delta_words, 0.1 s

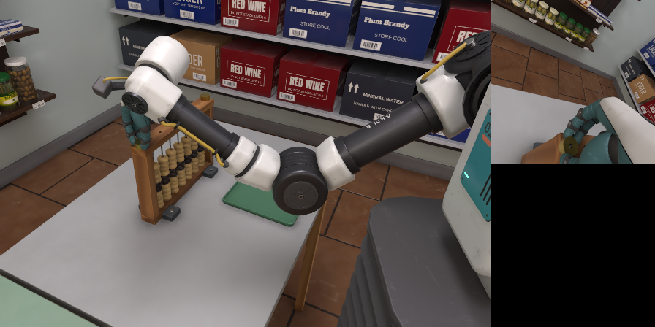R -204 421 684, 0 100 -1, -62 1 79, 18, tips 14 31 124, 24 63 125, 6 64 125, -10 41 59, -22 41 53. Base. Camera 650, 3 57 82, 100 -4 0

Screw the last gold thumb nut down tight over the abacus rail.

R up 1 near 1 tipaway 1 cw 26 tipright 1 close 15t501505499i499497499m500497499r500501499l500501499 B500500500
